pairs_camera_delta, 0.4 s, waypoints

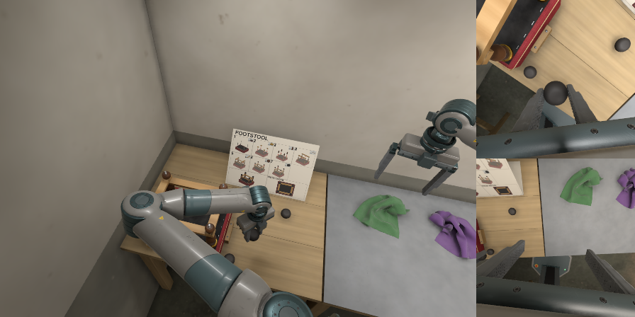R 499 72 819, -3 65 76, 91 34 -26, 128. L 58 292 1027, -2 64 77, 85 -39 35, 48. Base. Camera 1176, 3 -64 -76

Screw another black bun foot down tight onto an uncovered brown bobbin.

R: position x=+0 y=+0 z=+0 | L: position x=-116 y=-45 z=-55 rotation rx=+0.2 ry=-16.0 rz=-19.2 grip=-10 | base forward=+0 left=+0 turn_left=+0.0
